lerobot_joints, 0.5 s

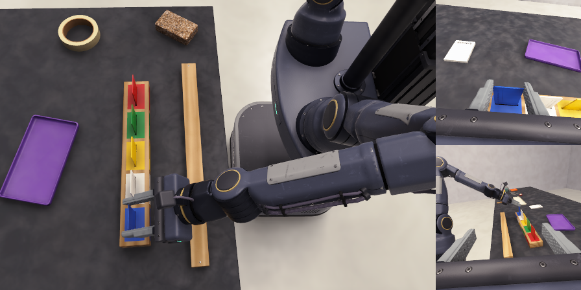R joints 29 19 14 97 59 88 63, 441 -151 226, 4 100 -7, 100 -4 -3, 110. L joints 78 13 58 113 29 -1 116, 527 405 107, 84 5 -54, 6 -100 0, 49. Torso joints 380. Camera 410 533 764, -7 -38 -92, -100 2 6
{"right_j1.pos": 28.8, "right_j2.pos": 19.2, "right_j3.pos": 14.4, "right_j4.pos": 97.3, "right_j5.pos": 58.7, "right_j6.pos": 88.4, "right_j7.pos": 62.8, "right_grip.pos": 100, "left_j1.pos": 78.1, "left_j2.pos": 12.6, "left_j3.pos": 57.9, "left_j4.pos": 113.4, "left_j5.pos": 29.1, "left_j6.pos": -0.5, "left_j7.pos": 115.8, "left_grip.pos": 44, "t1.pos": 379.6}

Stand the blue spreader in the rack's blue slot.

{"right_j1.pos": 28.8, "right_j2.pos": 19.3, "right_j3.pos": 14.4, "right_j4.pos": 97.3, "right_j5.pos": 58.7, "right_j6.pos": 88.5, "right_j7.pos": 62.8, "right_grip.pos": 100, "left_j1.pos": 77.5, "left_j2.pos": 13.0, "left_j3.pos": 57.5, "left_j4.pos": 113.5, "left_j5.pos": 29.0, "left_j6.pos": -1.1, "left_j7.pos": 115.5, "left_grip.pos": 39, "t1.pos": 379.6}
